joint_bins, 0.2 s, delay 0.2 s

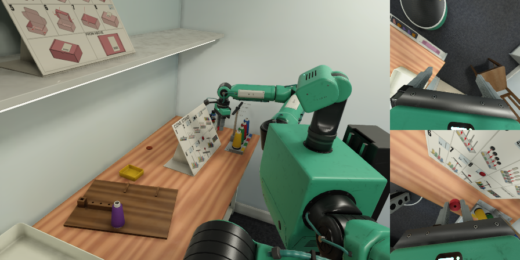R joints 76 129 -80 112 -83 85 -30, 193 -697 238, 0 -1 -100, 25 -97 1, 27. L joints 2 117 11 108 120 -94 21, 433 488 427, 0 0 -100, 0 100 0, 110. Torso joints 615. Base. Camera 491 679 881, -11 -89 -43, -99 8 8

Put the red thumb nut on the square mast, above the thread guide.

130 127 130 101 128 135 87 0 128 128 128 128 128 128 128 255 128 128 128 128
